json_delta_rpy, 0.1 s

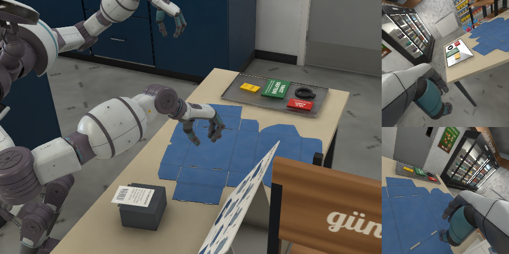R 847 -100 141, 10 10 -99, 81 57 14, 30, tips 21 33 153, 30 83 155, 6 84 154. L 559 611 177, 0 0 -100, -100 0 0, 30, tips 22 -32 153, 30 -83 155, 6 -84 154. Base. Camera 1119 -1366 1084, -20 80 -57, 98 21 -4

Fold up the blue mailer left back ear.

{"right": {"position": {"x": 20.0, "y": -10.6, "z": -6.6}, "rotation": {"roll": 0.4, "pitch": -0.8, "yaw": 2.9}}}
